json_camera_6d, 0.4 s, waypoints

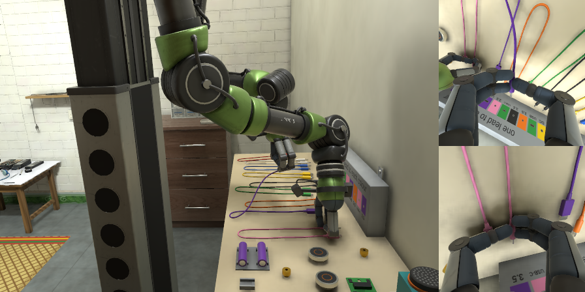R 255 202 812, 6 89 45, 6 -46 89, 0, tips 0 -8 124, 12 8 130, -12 10 130. L 177 70 931, 20 98 -1, -15 4 99, 0, tips 0 9 125, 12 -6 130, -12 -8 130. Base. Camera 1225, -5 -96 -27
{"right": {"position": [0.255, 0.202, 0.812], "rotation": [-0.996, 0.029, 0.080, 0.058, -0.458, 0.887], "gripper": 0.000, "thumb": [0.000, -0.008, 0.124], "index": [0.012, 0.008, 0.130], "middle": [-0.012, 0.010, 0.130]}, "left": {"position": [0.177, 0.070, 0.931], "rotation": [-0.968, 0.196, -0.156, -0.151, 0.038, 0.988], "gripper": 0.000, "thumb": [0.000, 0.009, 0.125], "index": [0.012, -0.006, 0.130], "middle": [-0.012, -0.008, 0.130]}, "base": [0.000, 0.000, 0.000]}

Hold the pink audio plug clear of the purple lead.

{"right": {"position": [0.253, 0.201, 0.811], "rotation": [-0.997, 0.027, 0.079, 0.058, -0.465, 0.884], "gripper": 0.000, "thumb": [0.000, 0.007, 0.115], "index": [0.012, -0.007, 0.120], "middle": [-0.012, -0.007, 0.120]}, "left": {"position": [0.178, 0.070, 0.930], "rotation": [-0.968, 0.195, -0.156, -0.152, 0.037, 0.988], "gripper": 0.000, "thumb": [0.000, -0.008, 0.112], "index": [0.012, 0.009, 0.119], "middle": [-0.012, 0.009, 0.118]}, "base": [0.000, 0.000, 0.000]}
